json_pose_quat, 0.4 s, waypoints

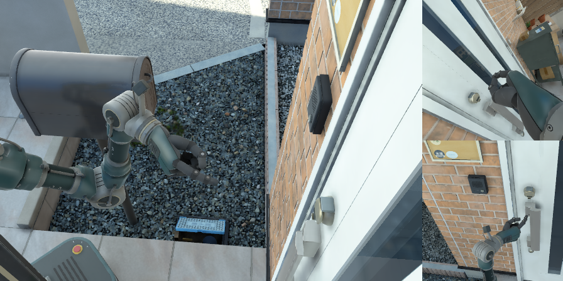R 447 -514 1386, 74 -62 -26, -65 -76 -1, 0, tips 33 78 95, 29 110 122, 5 40 64, -10 38 59, -22 37 54. Camera 142 -874 2059, 40 47 -79, 76 -65 0
{"arm": {"position": [0.447, -0.514, 1.386], "rotation": [0.207, 0.744, -0.276, 0.572], "gripper": 0.000, "thumb": [0.033, 0.078, 0.095], "index": [0.029, 0.110, 0.122], "middle": [0.005, 0.040, 0.064], "ring": [-0.010, 0.038, 0.059], "little": [-0.022, 0.037, 0.054]}}

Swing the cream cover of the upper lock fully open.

{"arm": {"position": [0.520, -0.586, 1.282], "rotation": [0.076, 0.747, -0.175, 0.637], "index": [0.029, 0.111, 0.121], "little": [-0.021, 0.037, 0.055]}}
